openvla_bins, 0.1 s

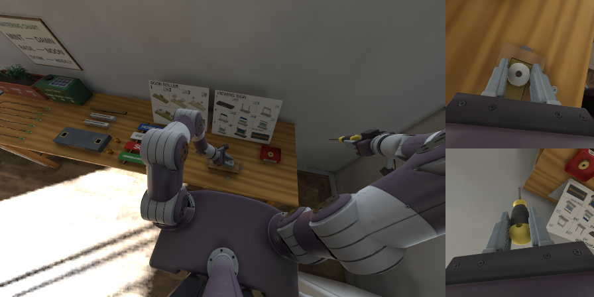R 516 -28 586, 14 -13 98, -90 40 19, 31. L 49 83 903, 70 38 61, -2 86 -51, 37. Base. Camera 879, 0 -52 -86

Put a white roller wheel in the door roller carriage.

128 128 128 128 128 128 58 128 128 129 128 128 128 94 128 128 128
